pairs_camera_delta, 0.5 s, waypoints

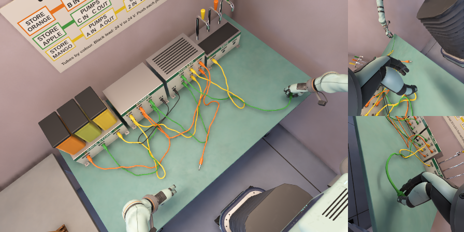R 569 -101 1124, 13 29 95, -94 -26 21, 9, tips 13 26 104, 19 47 106, 4 48 105. L -30 317 915, 4 29 96, -79 60 -15, 39, tips 12 -13 104, 18 -65 105, 4 -65 105. Base. Camera 1104, -10 -39 -92

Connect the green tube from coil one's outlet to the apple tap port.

R: position x=-8 y=-9 z=+0 rotation rx=-2.0 ry=-8.6 rz=-19.7 grip=-9 thumb thumb_x=+2 thumb_y=+19 thumb_z=-7 index index_x=-2 index_y=-14 index_z=-6 middle middle_x=+0 middle_y=-5 middle_z=-2 | L: position x=-2 y=+3 z=-3 rotation rx=-0.2 ry=-0.6 rz=-1.5 grip=+1 thumb thumb_x=+0 thumb_y=-1 thumb_z=+0 index index_x=+0 index_y=-1 index_z=+1 middle middle_x=+0 middle_y=+0 middle_z=+0 | base forward=-1 left=+0 turn_left=+0.0
